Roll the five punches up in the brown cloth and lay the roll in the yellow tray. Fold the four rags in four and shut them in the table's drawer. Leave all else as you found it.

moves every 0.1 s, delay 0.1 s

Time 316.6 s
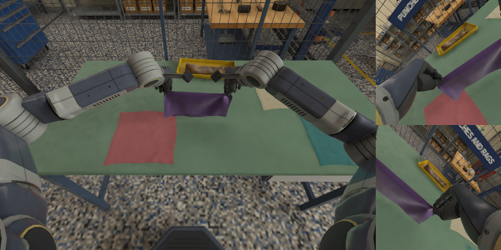C552 R538604373500599516489484598000t515537625i520550626m503548625r487547622l472549609e604577295 L481604373500599516490515402000t513453624i522451625m500447628r488453622l473451610e407567305 E500552

hold
hold
hold
hold
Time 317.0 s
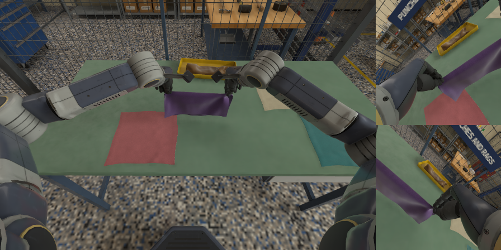C552 R539604373500599516489484598000t515537625i520550626m503548625r487547622l472549609e605577294 L482604373500599516490516402000t513453624i522451625m500447628r488453622l473451610e407567305 E500552

hold
hold
hold
hold
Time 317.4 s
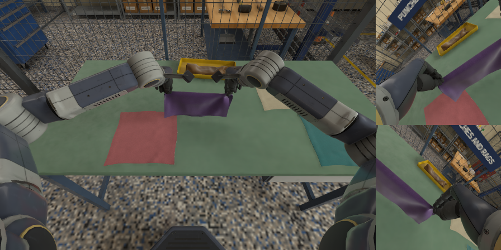C552 R539604373500599516489484598000t515537625i520550626m503548625r487547622l472549609e605577294 L482604373500599516490516402000t513453624i522451625m500447628r488453622l473451610e407567305 E500552

hold
hold
hold
hold
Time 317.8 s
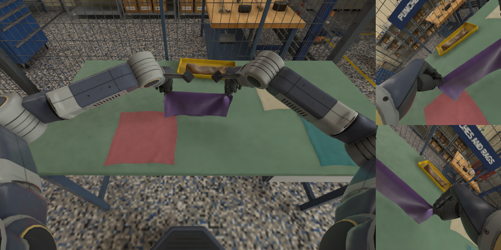C552 R539604373500599516489484598000t515537625i520550626m503548625r487547622l472549609e605577294 L482604373500599516490516402000t513453624i522451625m500447628r488453622l473451610e407567305 E500552

hold
hold
hold
hold
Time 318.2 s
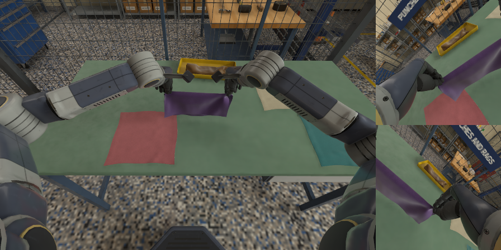C552 R539604373500599516489484598000t515537625i520550626m503548625r487547622l472549609e605577294 L482604373500599516490516402000t513453624i522451625m500447628r488453622l473451610e407567305 E500552

hold
hold
hold
hold
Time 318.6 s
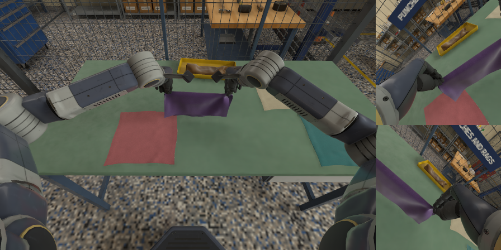C552 R539604373500599516489484598000t515537625i520550626m503548625r487547622l472549609e605577294 L482604373500599516490516402000t513453624i522451625m500447628r488453622l473451610e407567305 E500552

hold
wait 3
R507500503501500500500 L507500503501500500500
R516500509502500500500 L516500509502500500500
R524501514503500500500 L523501514503500500500
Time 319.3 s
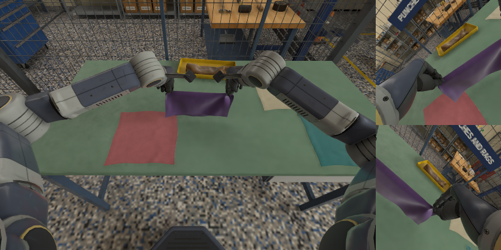C552 R543604376500598518489483598000t515537625i520550626m503548625r487547622l472549609e606577293 L486604376500598517490517402000t513453624i522451625m500447628r488453622l473451610e411567307 E500552

R528502517504500500500 L527502517504500500500
R530502519505500500500e508503490 L530502519505500500500e529499513
R531502519505500500500e507502491 L531501519505500500500e532498513
R531502519505500500500e506502492 L531501519505500500500e533499512
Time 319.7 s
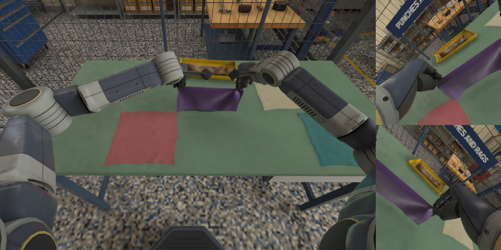C552 R556605385500597524489476596000t515537625i520550626m503548625r487547622l472549609e609579288 L499605385500597523490523403000t513453624i522451625m500447628r488453622l473451610e423567312 E500552

R531502519505501500500 L531502519505500500500
R532502519505501500500 L530501520506500500500
R531502519505500500500 L530501520506500500500t506470485
R531502519505500499500 L531502520505500500500
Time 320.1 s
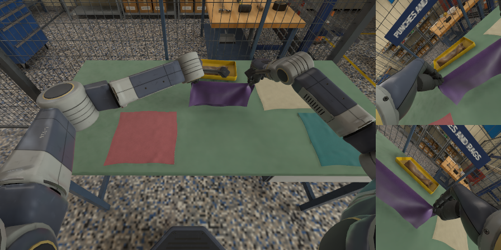C552 R568606393499595530489470595000t515537625i520550626m503548625r487547622l472549609e610580286 L511606393500596530489529405000t513453624i522451625m500447628r488453622l473451610e438567316 E500552

R530502518505500499500e500499500 L530503519505500499500e538499503
R526508515504500500500e499501500 L526508516505500499500
R521514511503500500500 L520513511504500500500
R510518504502500500500 L511518504
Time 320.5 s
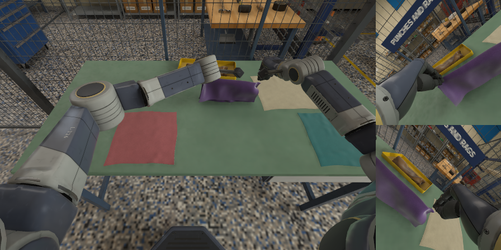C552 R580611401500594535489465593000t513546622i520548625m503547625r487547622l472549609e610581285 L523611401500594535489535407000t513453624i522451625m500447628r488453622l473451610e452568317 E500552

R501518498t505522488 L503518498
R498511497 L498511497
Ri499486493m501494496r500504500l500504500 L498503498501500499500
hold
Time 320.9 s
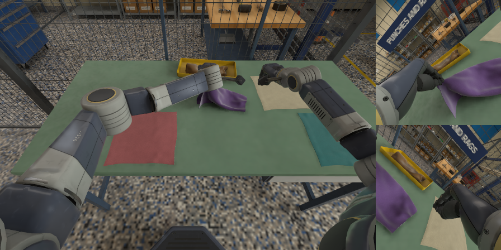C552 R581616401500593536489464593000t512547621i520548625m503548625r488548622l472551609e610585284 L524616401500593536490536407000t513452624i522450625m501447628r488453622l473451610e453571316 E500552

R499499498m502494496
Rt505515493i499489495m502496497
Rt503506497i501494498m501498499
R498500498t502497500i502499500m499500500 L499500497
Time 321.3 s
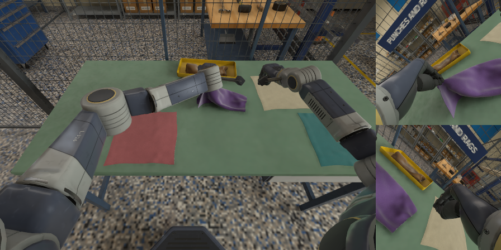C552 R581616401500593536489464593000t513547621i520550625m504550625r487551622l472553609e610585284 L524616401500593536490536407000t512449623i522452625m502451626r488453622l473451610e453571316 E500552

R498501494t501494501i502500500m500501501 L499501494
R499503490501500500500m500501501 L499503490501500500500
R499505488502500500500 L498505488
R499506486 L498506486501500500500t503508501i499498500m502499499r500496500l500496500
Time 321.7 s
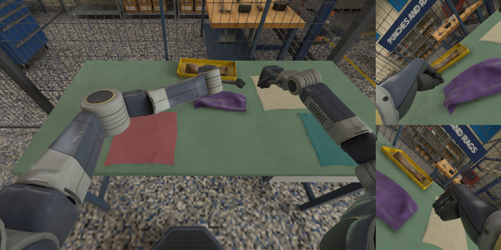C552 R581618397500593537489463592000t512542622i522548625m503551626r487551622l472553609e610588280 L524617397500593537490537408000t512449623i522452625m502451626r488453622l473451610e451573316 E500552

R499507484502500500500e504508487 L499508484502500500500
R499508483 L499509482502500500500e494505499
R499510482502500500500m500499499 L499510482502500500500t504488495i499509496m502505497e495504499
R499510482502500500500 L499511483502500500500t504488495i499508497m501505498
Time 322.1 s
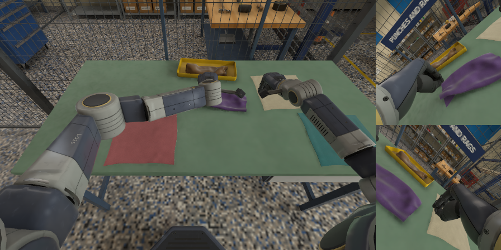C552 R581622391500592540489461591000t512541622i522548625m503551626r487551622l472553609e612592273 L524621390500592540490539409000t512451622i521450625m503449626r488449622l473447610e448575315 E500552

R499511482502500500500 L499512483502500500500t502498499i500503499m500502499
R499512483502500500500 L499511483502500500500t501504501i500500501m500501500
R498512483502500500500 L499512482502500500500i501499501m500501500
R499512483502500500500m501499500 L499512483502500500500t501503500
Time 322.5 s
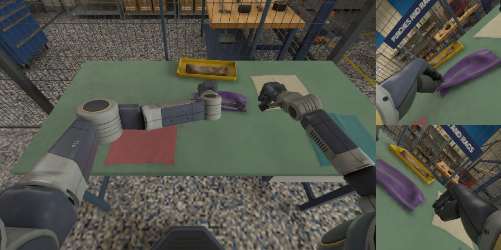C552 R581627384500591542489458590000t512541622i522548625m503550625r487551622l472553609e611599265 L524627383500590543490542410000t513452622i522450626m503449626r488449622l473447610e446580314 E500552

R499512483502500500500 L499512483502500500500t501504500
R499511483502500500500 L499512483502499500500t500505500i500499500m500499500e500507498
R499511483502500499500 L499512483502500500500t500503500m499499500
R499511483502500500500 L499511483502500500500t500502500i501498500
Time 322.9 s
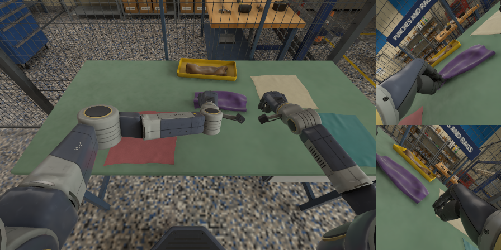C552 R581633376500589546489454588000t512541622i522548625m504550626r487551622l472553609e608606256 L524633376500589546490546412000t512455621i522453625m503448626r488449622l473447610e445583313 E500552

R499511483502500500500 L499511483502500500500
R499512483503500500500 L500512483503500500500
R499511483503500500500 L499512483503500500500
R499511483503500500500 L499511482503500500500e501507497
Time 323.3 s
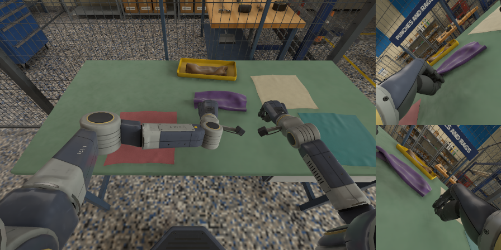C552 R581638369500587550490451586000t512541622i522548625m504550626r487551622l472553609e605611247 L524638369500587549490549414000t511455621i522453624m502448626r488449622l473447610e445588311 E500552

R499510483 L498510483503500500500
R499509483502500500500 L500509483503500500500m501501499
R499506484503500500500 L499507485t501501500
R499504486503500500500 L499505486502500500500i502495502
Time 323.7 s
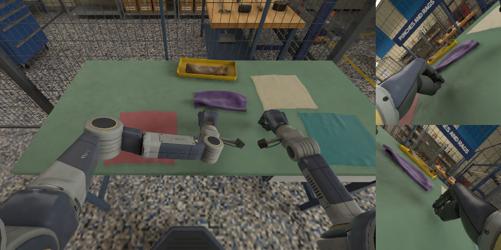C552 R581641363500585553490447584000t512541622i522548625m504550626r487551622l472553609e601614238 L524641363500585552490552415000t511455621i522453624m503448626r488449622l473447610e445591310 E500552

R499504488 L499504488502500500500m500501500
R499503491501499500500 L499503491502500500500
L499501495
Lt499500500i500499500
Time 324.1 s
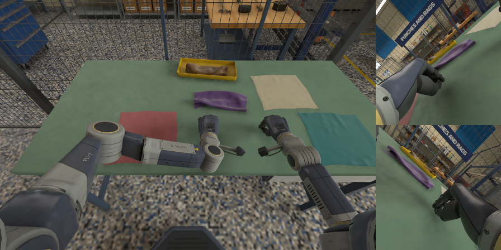C552 R581643360500584555489446583000t512541622i522548625m504550626r487551622l472553609e601614234 L524643359500584555490554417000t512456621i524449626m503448626r488449622l473447610e445593309 E500552

R499499499 Lm501501499
hold
Lm501502499
Li500498501
L499499500
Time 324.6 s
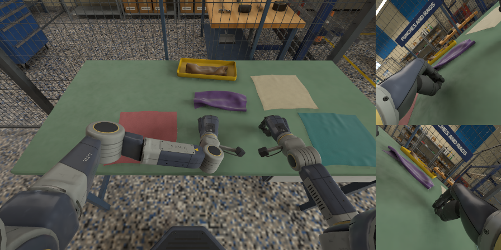C552 R581643360499584554489446583000t512541622i522548625m504550626r487551622l472553609e601614234 L524643359500584555490554417000t512456621i523451625m503449626r488449622l473447610e445593309 E500552

R498499499
hold
hold
Li500501500
